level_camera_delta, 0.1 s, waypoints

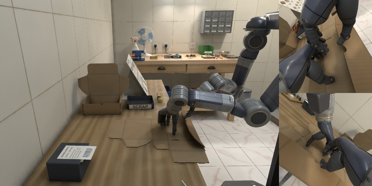R 206 424 883, -30 95 -5, -94 -31 -13, 25, tips 16 33 121, 21 72 125, 4 73 125, -12 73 122, -28 75 109. L 144 472 856, -1 100 1, 23 1 -97, 75, tips 15 -2 124, 21 -92 125, 4 -92 125, -12 -92 122, -27 -92 108. Base. Camera 1289, 0 32 95, 100 1 0

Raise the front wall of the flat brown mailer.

R517503499502500496547t490457499i500503500m500506500r500503500l500503500 L502512498499500499499t494499500i500500500m500498501r500500500l500498500 B500500500
